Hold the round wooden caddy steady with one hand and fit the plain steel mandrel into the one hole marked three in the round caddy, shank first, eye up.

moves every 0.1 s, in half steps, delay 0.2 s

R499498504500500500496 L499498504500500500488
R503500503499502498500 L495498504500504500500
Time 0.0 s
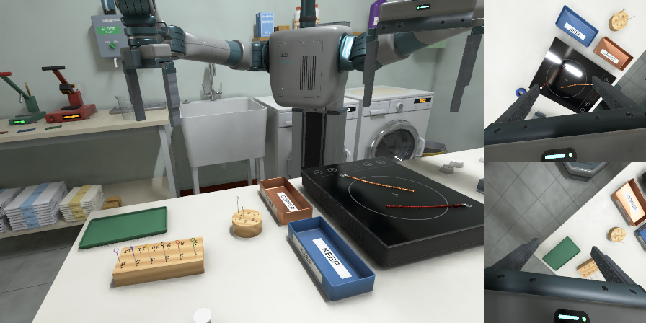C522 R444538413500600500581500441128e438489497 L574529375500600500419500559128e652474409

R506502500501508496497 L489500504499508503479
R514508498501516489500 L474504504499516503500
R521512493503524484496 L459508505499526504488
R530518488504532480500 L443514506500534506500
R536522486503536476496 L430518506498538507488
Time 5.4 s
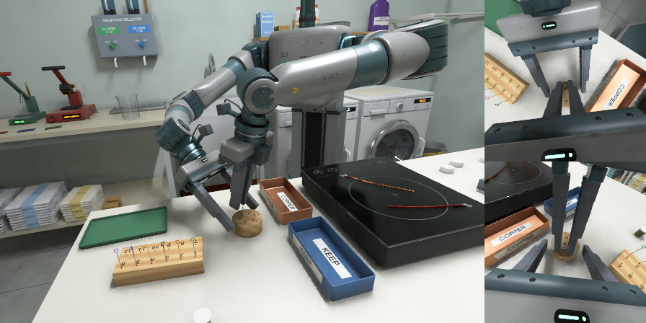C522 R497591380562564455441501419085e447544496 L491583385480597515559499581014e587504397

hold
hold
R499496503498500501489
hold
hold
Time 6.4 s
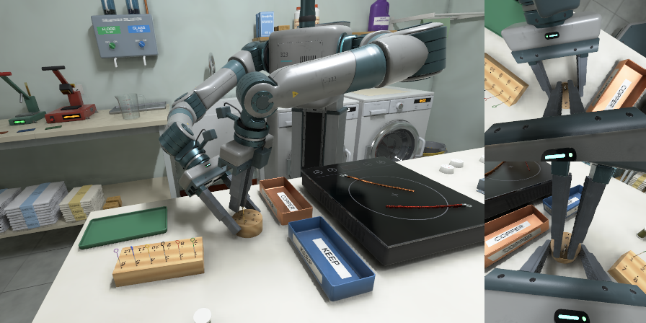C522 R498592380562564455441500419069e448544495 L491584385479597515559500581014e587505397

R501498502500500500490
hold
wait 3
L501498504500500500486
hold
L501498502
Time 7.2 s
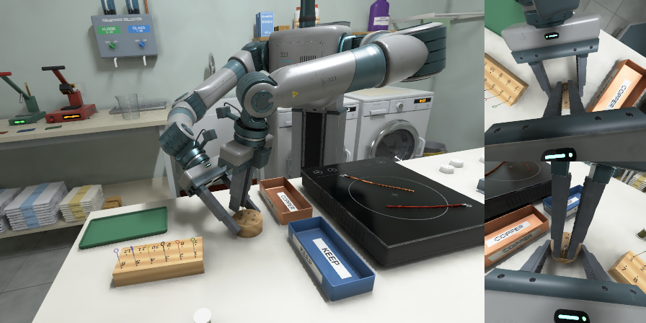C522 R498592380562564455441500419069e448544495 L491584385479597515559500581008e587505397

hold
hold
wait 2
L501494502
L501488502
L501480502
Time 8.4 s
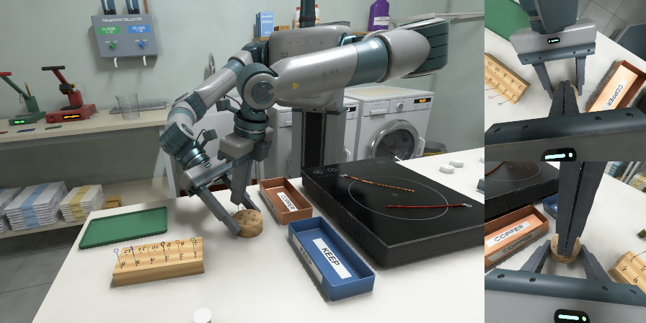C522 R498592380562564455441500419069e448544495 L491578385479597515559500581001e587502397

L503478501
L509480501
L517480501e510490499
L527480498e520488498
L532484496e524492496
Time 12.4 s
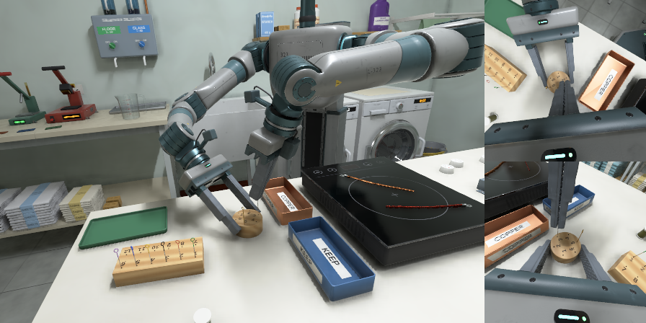C522 R498592380562564455441500419069e448544495 L502576383472594521559500581001e602504395

L499506503
L499506503
L499508503
L501508502
L501510504e496504499
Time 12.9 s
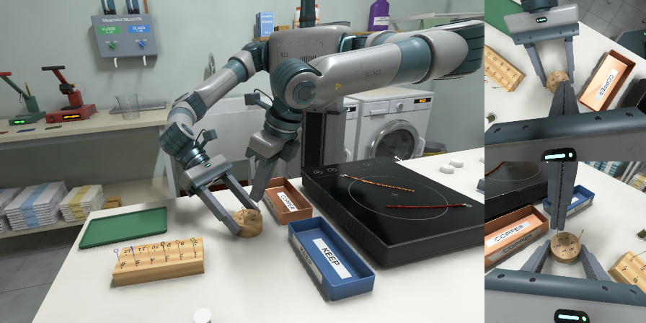C522 R498592380562564455441500419069e448544495 L502578383472594521559500581001e602505395

L501510504499500503500e496506499
L501512504e496508499
L501512502e494510500
L499512503
L499510503
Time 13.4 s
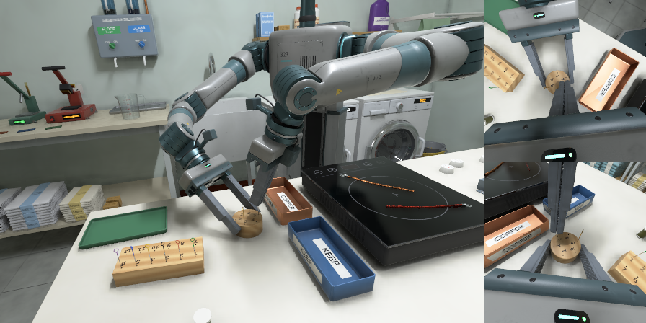C522 R498592380562564455441500419069e448544495 L502581383471593520559501581001e603506395

L499510504
L501508504
L501508504
L501506502
hold
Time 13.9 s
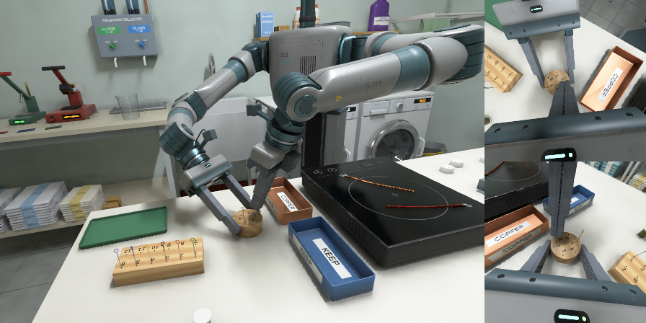C522 R498592380562564455442500419069e448544495 L502583383471593520559501581001e603507395

L499500503
hold
hold
L499500503500500500511
hold
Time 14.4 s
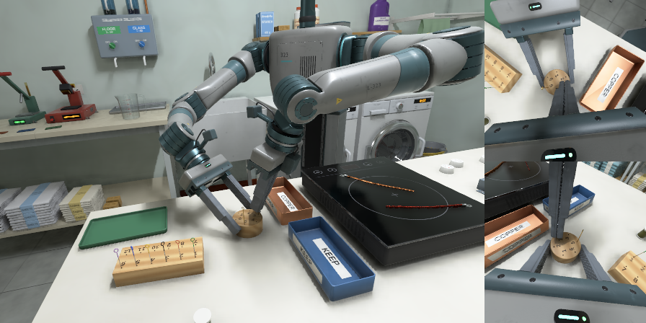C522 R498592380562564455441500419069e448544495 L502584383471593520559501581004e603507395

hold
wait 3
R499498504500500500510 L501494502
R499498504500500500507 L503490501
R499498504500500500509 L506478500
L511466496
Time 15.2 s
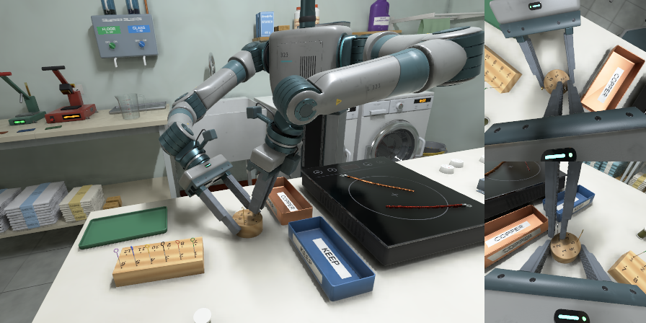C522 R498592380562564455441500419079e448545495 L502584383471593521559501581012e603507395

R499494504 L515454493
R494486508 L517446493
R485472513 L518438490
R475458521 L518434490e509468501
R467444527500500500503 L520432489e504466501
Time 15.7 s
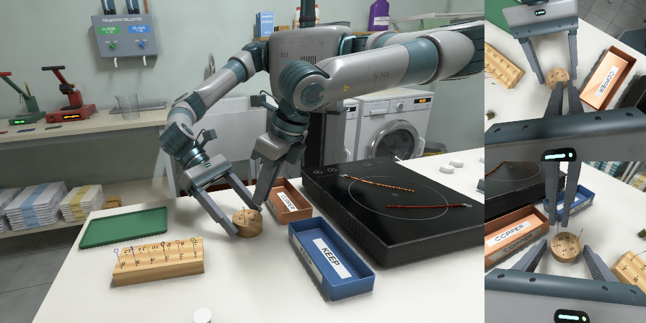C522 R497591380562564455441500419088e447544496 L505574381470593520558501581012e606503395

R462434533 L520432489e507466502
R457426535 L522434489
R455422536 L520436489
R457424535 L516446491
R457426535 L511458494
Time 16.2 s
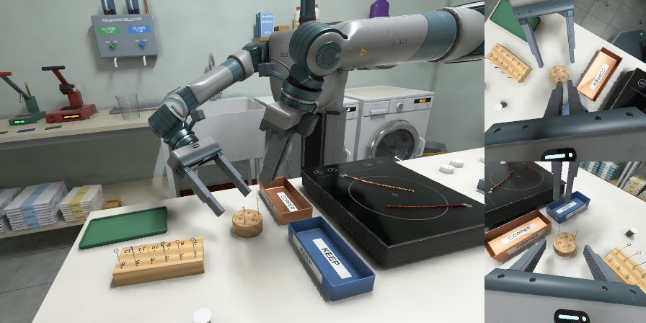C522 R489578386562564455441500419091e437537502 L510561378470593520558501581012e610496395

R462434531 L508474498
R470448524
R482466516 L503494501
hold
R497494505
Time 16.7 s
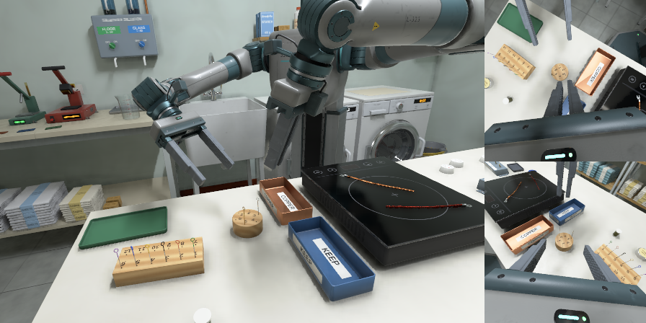C522 R480564392562564455441500419091e431531507 L512554377471593521559501581012e611494396

hold
hold
hold
hold
hold
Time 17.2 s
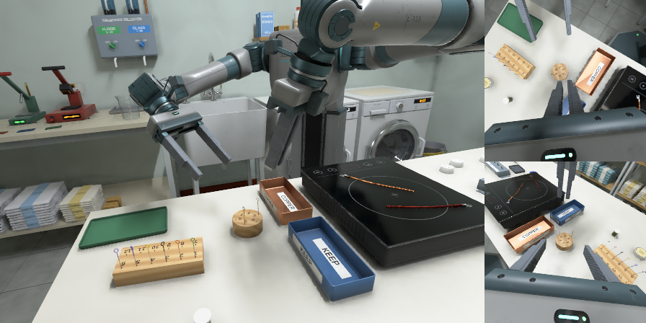C522 R480563393562564455441500419091e430530507 L512554377471593521559501581012e611494396

hold
hold
hold
hold
hold
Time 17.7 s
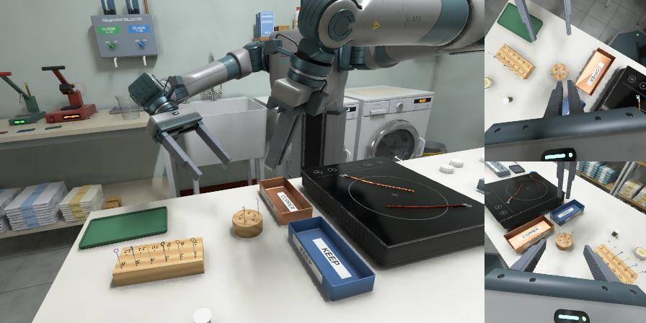C522 R480563393562564455441500419091e430530507 L512554377471593521559501581012e611494396

done
